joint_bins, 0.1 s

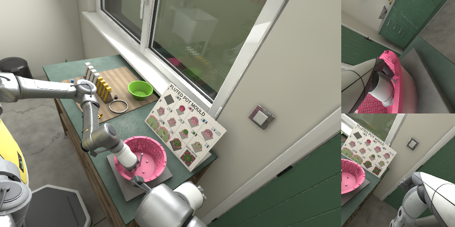R joints 60 125 -51 113 -69 56 -167, 449 -463 333, 0 0 -100, 100 0 0, 104, tips 9 -10 133, 25 112 135, 6 113 135, -11 113 131. L joints 65 18 -79 118 28 -71 28, 490 -178 53, 38 5 -92, -18 98 -2, 3, tips 16 -37 133, 17 -64 135, 7 -49 67, -11 -47 59. Torso joints 651. Base. Camera 237 -513 867, 55 46 -70, 77 -60 22

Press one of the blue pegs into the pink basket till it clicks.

128 128 128 128 128 128 128 255 128 128 128 128 128 128 128 128 128 128 128 128 129 128 129 129 129 127 128 0 129 128 128 128 128 128 128 128 128 128 128 128 128 128 128 128
